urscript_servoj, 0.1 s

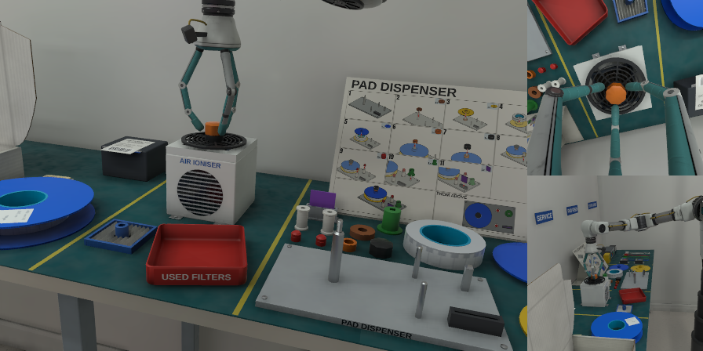R joints 75 25 -77 85 75 -95 15, 647 -84 172, 0 0 -100, 72 69 0, 45, tips 0 -29 199, 25 15 199, -25 15 200. Torso joints 426. Base. Camera -164 -382 362, 92 22 -32, 25 -97 6
servoj([1.3086, 0.4293, -1.3515, 1.4882, 1.3121, -1.6502, 0.2599])
rq_move(190)
set_thumb([0.000, -0.029, 0.199])
set_index([0.025, 0.015, 0.199])
set_middle([-0.025, 0.015, 0.200])
set_torso([0.426])
set_base([0.000, 0.000, 0.0000])

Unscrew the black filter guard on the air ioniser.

servoj([1.2780, 0.4207, -1.3045, 1.4892, 1.2759, -1.6826, 0.8561])
rq_move(204)
set_thumb([0.000, -0.024, 0.199])
set_index([0.021, 0.012, 0.199])
set_middle([-0.020, 0.012, 0.200])
